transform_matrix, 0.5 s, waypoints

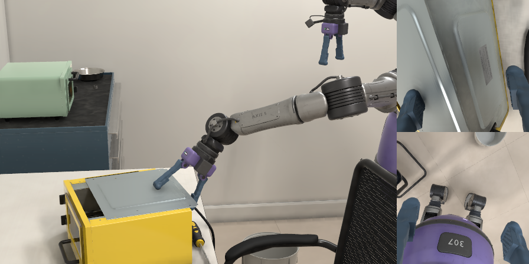R 375 30 1118, 0 0 -100, 0 -100 0, 100. L 397 798 879, 31 54 -78, -39 -67 -63, 100. Camera -615 1931 1538, 61 -73 -31, -77 -64 0
right matrix: 1.000 0.000 0.000 0.375 0.000 -1.000 0.001 0.030 0.000 -0.001 -1.000 1.118; gripper: 0.100
left matrix: 0.865 -0.390 0.315 0.397 -0.501 -0.674 0.542 0.798 0.001 -0.627 -0.779 0.879; gripper: 0.100

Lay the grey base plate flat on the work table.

right matrix: 1.000 0.000 0.000 0.375 0.000 -1.000 0.001 0.031 0.000 -0.001 -1.000 1.118
left matrix: 0.866 -0.303 0.399 0.380 -0.500 -0.518 0.694 0.769 -0.004 -0.800 -0.600 0.862
